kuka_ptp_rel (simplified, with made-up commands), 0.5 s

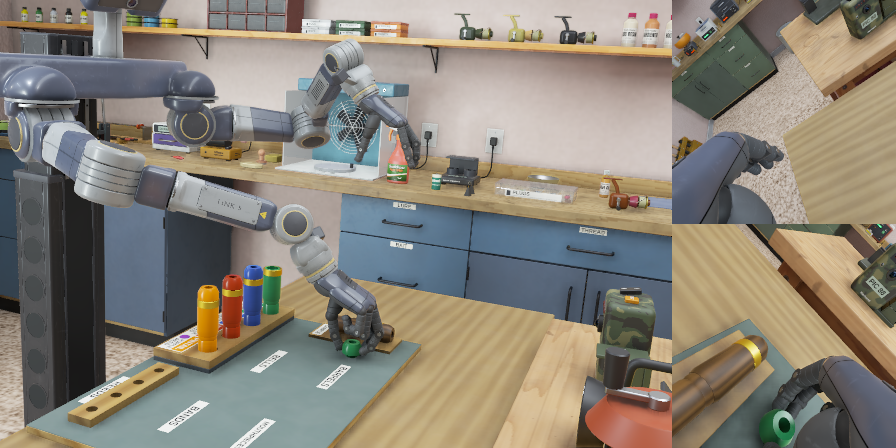R joints 18 83 -104 56 75 -40 28, 676 -70 34, 0 0 -100, 94 34 0, 27, tips 15 27 124, 24 69 125, 6 69 125, -10 40 65, -21 39 59. L joints 48 92 -55 88 63 -98 40, 560 276 314, -1 0 -100, -99 -17 1, 96, tips 15 12 123, 21 -106 124, 4 -106 125, -13 -107 122, -28 -104 102. Torso joints 533. Base. Camera 1200 -1142 511, -46 86 -22, 88 48 6

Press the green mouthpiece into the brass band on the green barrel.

R: PTP_REL {A1 1.27, A2 1.84, A3 1.71, A4 2.27, A5 1.50, A6 -2.10, A7 -2.14}
R: GRIP(11.3)
R: SET_thumb({thumb_x 1.3, thumb_y 8.7, thumb_z -3.9})
R: SET_index({index_x -0.5, index_y -6.9, index_z -2.3})
R: SET_middle({middle_x -0.3, middle_y -6.0, middle_z -2.2})
R: SET_ring({ring_x 0.1, ring_y -0.1, ring_z -3.9})
R: SET_little({little_x -0.4, little_y 0.3, little_z -2.9})
L: PTP_REL {A1 0.03, A2 0.00, A3 0.02, A4 0.07, A5 0.01, A6 -0.02, A7 0.02}
